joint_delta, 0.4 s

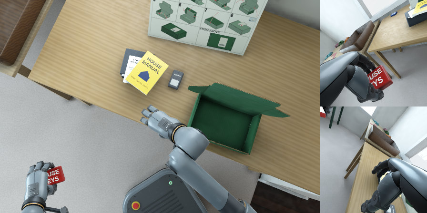R joints -25 16 -16 132 12 -61 -3, 413 -199 933, 10 4 -99, 94 33 10, 80, tips 16 -1 123, 28 95 125, 6 95 124, -17 95 121. L joints -8 48 -33 123 9 -50 37, 461 199 915, 8 -3 -100, -96 26 -9, 50, tips 16 -12 124, 26 -78 125, 6 -79 125, -15 -79 121. Torso joints 780. Base. Camera 334 -167 1888, 14 -8 -99, -54 -84 0

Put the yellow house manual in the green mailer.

R495500499505499501499501t500500500i500500500m500500500r500500500 L497501501505498499501485t501479497i500511498m500507499r499502500 B497500500
